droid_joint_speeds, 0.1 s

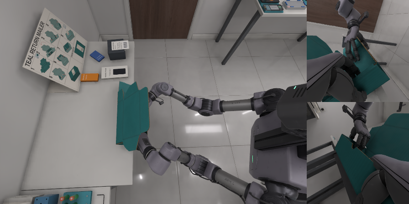R joints 42 -3 72 72 -69 -87, 698 -18 782, 54 59 -60, -5 74 68, 96, tips 16 -8 124, 26 106 124, 5 107 125, -16 106 122, -39 101 104. L joints 37 -14 107 12 -91 -75, 645 136 840, 67 17 -72, -33 94 -9, 33, tips 15 -24 125, 23 -72 126, 5 -72 125, -11 -41 61, -27 -38 59. Torso joints 199. Base. Camera 528 241 1667, 9 -39 -91, -95 -30 3

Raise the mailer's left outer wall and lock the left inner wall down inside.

[0.00, 0.00, 0.00, 0.00, 0.00, 0.00, 0.13, 0.000, 0.000, 0.000, 0.000, 0.000, 0.000, 0.000, 0.000, 0.000, 0.000, 0.000, 0.000, 0.000, 0.000, 0.000, 0.00, 0.01, 0.03, 0.01, -0.03, 0.01, 0.87, 0.014, -0.120, -0.044, -0.005, 0.064, -0.018, 0.000, 0.063, -0.019, 0.000, -0.005, -0.015, 0.001, 0.004, -0.011, 0.000, 0.000, 0.000, 0.00]
